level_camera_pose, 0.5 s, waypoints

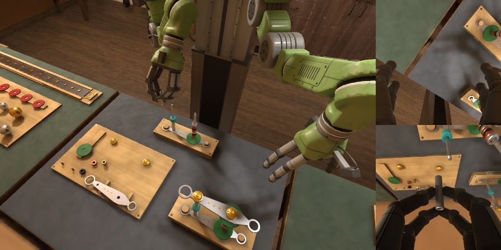R -84 450 484, -27 82 -51, 88 0 -48, 7, tips 18 -10 147, 18 13 147, -18 6 145, -18 -5 146. L 279 459 247, 0 100 0, -99 0 -16, 126, tips 18 74 147, 18 -74 147, -18 -74 147, -18 74 147. Base. Camera 1540, 1 77 64, 100 -1 0
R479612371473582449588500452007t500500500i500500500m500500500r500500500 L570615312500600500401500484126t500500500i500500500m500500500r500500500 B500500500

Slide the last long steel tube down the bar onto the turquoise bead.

R487613375474582449589500454000t500510496i500485494m500489495r500511495
